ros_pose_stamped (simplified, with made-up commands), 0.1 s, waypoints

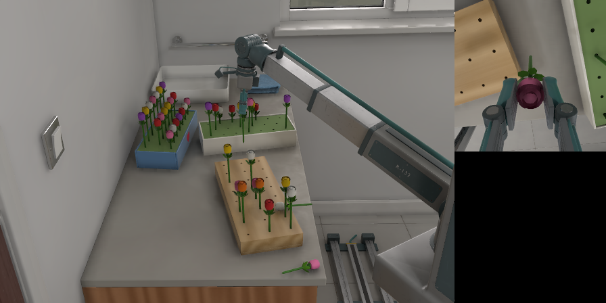R 833 205 230, 6 8 -100, 81 -59 0, 25. Base. Camera -567 1048 983, 76 -42 -49, -50 -87 -3
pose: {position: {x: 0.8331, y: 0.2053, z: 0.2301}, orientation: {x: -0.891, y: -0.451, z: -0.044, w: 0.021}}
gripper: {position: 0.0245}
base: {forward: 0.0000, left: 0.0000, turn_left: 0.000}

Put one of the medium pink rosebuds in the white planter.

pose: {position: {x: 0.9452, y: 0.1811, z: 0.2351}, orientation: {x: -0.885, y: -0.463, z: -0.043, w: 0.021}}
gripper: {position: 0.0229}
